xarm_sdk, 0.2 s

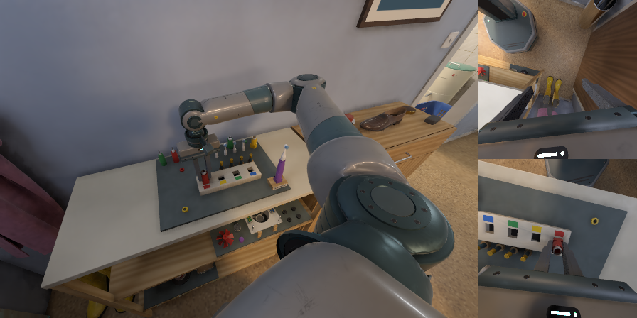R 525 -275 74, 0 0 -100, 34 94 0, 25. L 471 480 256, 0 0 -100, 0 100 0, 128. Base. Head -44 44. Camera 114 -56 598, 51 -50 -70, -70 -72 0
right.set_servo_cartesian([524.9, -275.0, 74.0, 179.7, 0.0, 160.1])
right.set_gripper_position(165)
left.set_servo_cartesian([470.6, 479.8, 256.5, -179.9, -0.1, -180.0])
left.set_gripper_position(850)
base.move(0.0, 0.0, 0.0)
head.move(-44.1, 44.1)

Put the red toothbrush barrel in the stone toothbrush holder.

right.set_servo_cartesian([525.2, -275.3, 69.8, 179.7, 0.0, 160.1])
right.set_gripper_position(0)
left.set_servo_cartesian([470.6, 480.0, 256.4, -180.0, 0.0, -180.0])
base.move(0.0, -0.1, 0.0)
